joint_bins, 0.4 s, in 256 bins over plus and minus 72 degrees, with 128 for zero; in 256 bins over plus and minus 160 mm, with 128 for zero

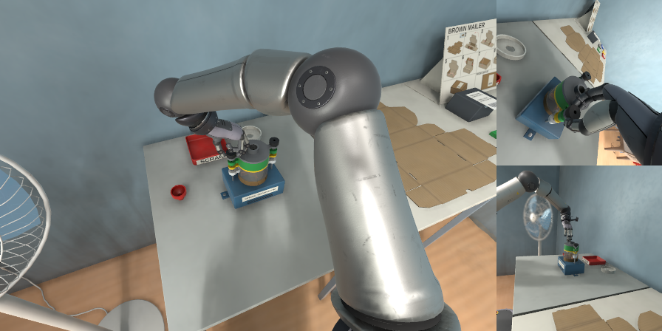R joints 132 11 35 80 -62 -93 139, 526 -149 172, 0 -1 -100, -15 -99 1, 25, tips 13 21 105, 20 59 105, 6 58 105, -8 34 56. Torso joints 630. Base. Head -22 48. Camera 124 -31 582, 62 -26 -74, -38 -92 0

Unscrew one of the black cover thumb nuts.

128 128 128 128 128 128 128 20 129 138 125 127 123 127 127 123 127 128 128 127 128 128 128 128 128 128
